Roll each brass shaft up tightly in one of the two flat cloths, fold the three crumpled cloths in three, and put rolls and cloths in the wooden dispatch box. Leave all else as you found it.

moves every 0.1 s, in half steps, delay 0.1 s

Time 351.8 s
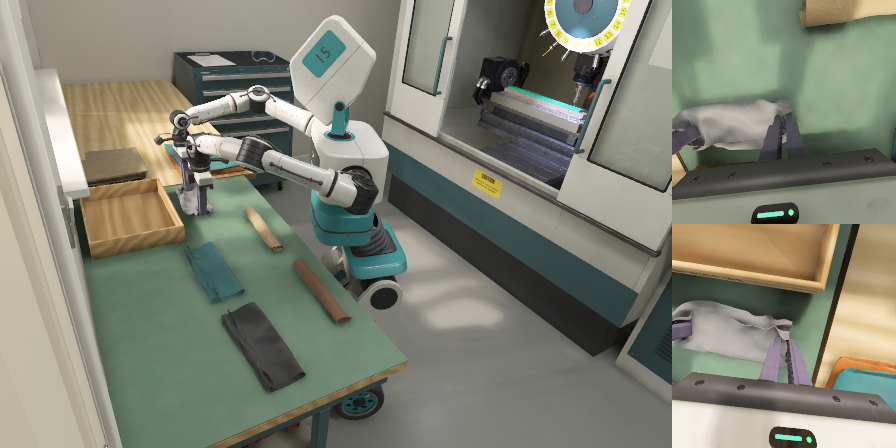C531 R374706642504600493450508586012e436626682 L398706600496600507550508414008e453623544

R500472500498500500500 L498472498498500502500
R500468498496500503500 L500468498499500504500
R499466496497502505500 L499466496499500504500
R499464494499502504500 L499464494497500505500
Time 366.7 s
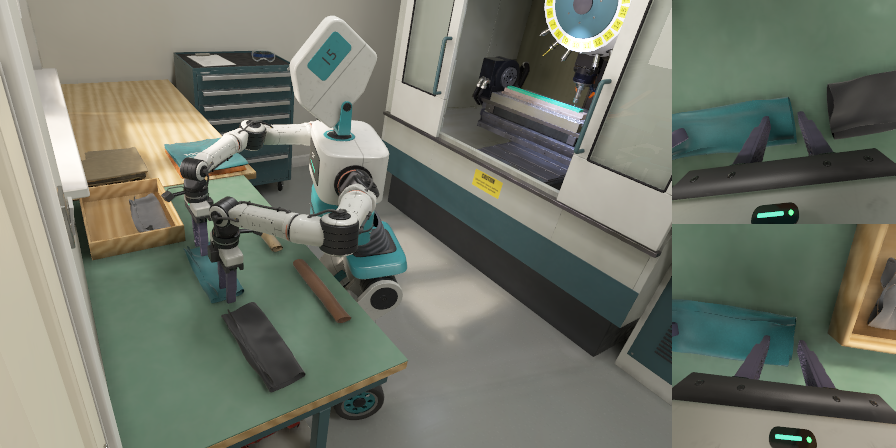C531 R411708546503600496450505587052e439637618 L441708495497600504550505414051e511632462

hold
R501500498500500500495 L501502498500500500494
L499502502
R501500496498500499494 L499502504502500501494
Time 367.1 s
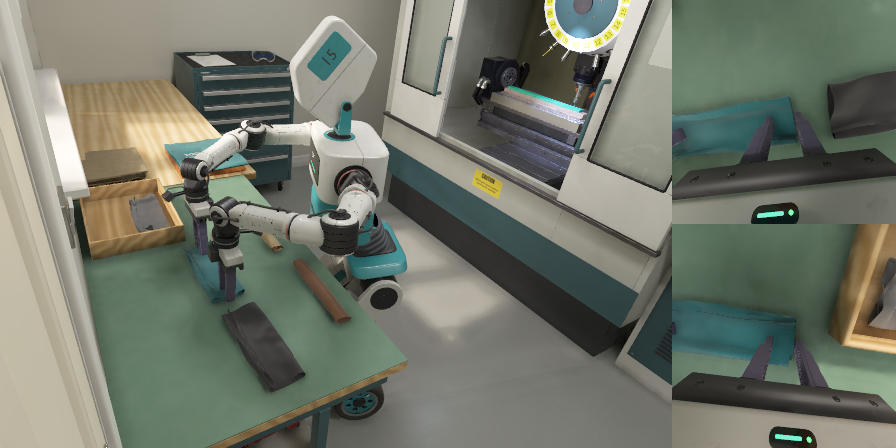C531 R411708546503600496450505586040e439637618 L441708495497600504550505414040e511632462

R502502492 L499502504
R504502493498500499494 L497502503500500500494
R504500493 L496502507502500501500
R503502495498500499494 L496502507502500501493
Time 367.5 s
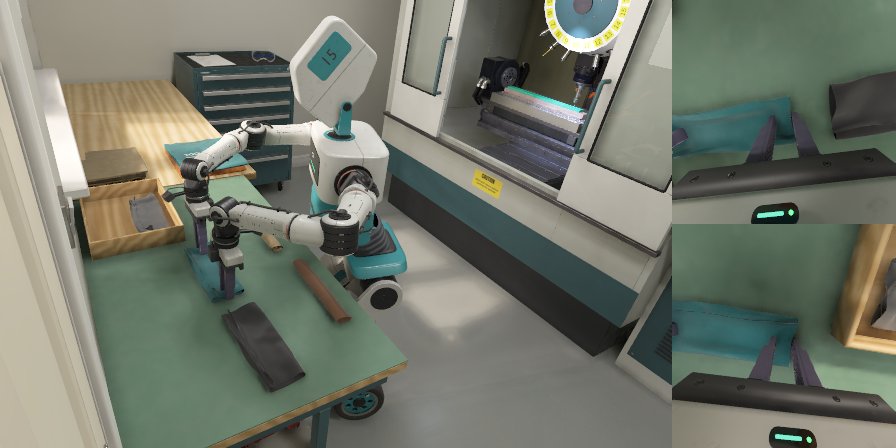C531 R412708545503600494450506586029e439638618 L441708496497600505550506414029e511632462

R503502495 L496502507502500501500
R503502495499500498495 L496502507502500501494
R504500493 L494502507
R503502495500500500491 L494502507502500501491
